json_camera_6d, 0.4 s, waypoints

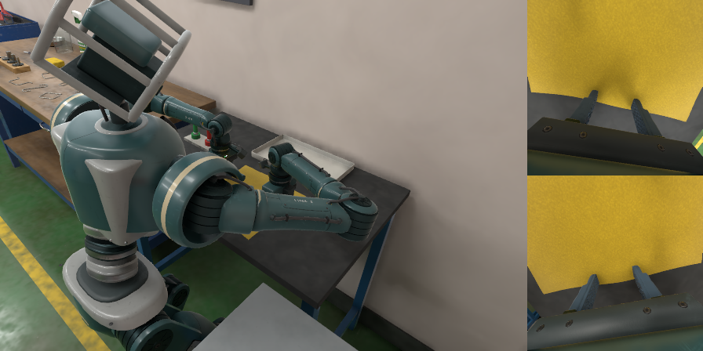R 43 114 1065, -4 83 56, 66 -40 63, 60. L -148 13 1197, -5 82 57, -66 40 -63, 60. Base. Camera 710, 4 -82 -57
{"right": {"position": [0.043, 0.114, 1.065], "rotation": [-0.751, -0.395, 0.529, 0.659, -0.403, 0.635], "gripper": 0.060}, "left": {"position": [-0.148, 0.013, 1.197], "rotation": [0.746, 0.408, -0.527, -0.665, 0.400, -0.631], "gripper": 0.060}, "base": [0.000, 0.000, 0.000]}

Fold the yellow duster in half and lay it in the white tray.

{"right": {"position": [0.043, 0.120, 1.069], "rotation": [-0.748, -0.398, 0.531, 0.662, -0.402, 0.632], "gripper": 0.040}, "left": {"position": [-0.148, 0.019, 1.201], "rotation": [0.745, 0.409, -0.526, -0.664, 0.392, -0.636], "gripper": 0.040}, "base": [0.000, 0.000, -0.001]}
